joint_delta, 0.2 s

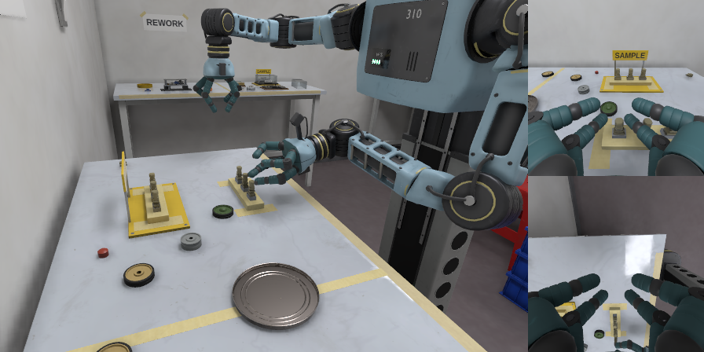R joints 69 79 -67 116 87 -93 -143, 411 -349 154, 0 0 -100, -100 3 0, 34, tips 19 -25 110, 19 25 110, -19 20 131, -19 -19 131. L joints 14 14 -77 111 -58 -82 167, 419 -27 85, 97 -1 -24, -1 -100 -1, 34, tips 19 25 110, 19 -25 109, -19 -20 131, -19 20 131. Torso joints 687. Base. Camera 647 564 343, -36 -85 -40, -93 37 4

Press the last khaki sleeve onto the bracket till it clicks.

R500500500500500500500499t500500500i500500500m500500500r500500500 L494523504522496498500501t500500500i500500500m500501500r500499500 B500500500
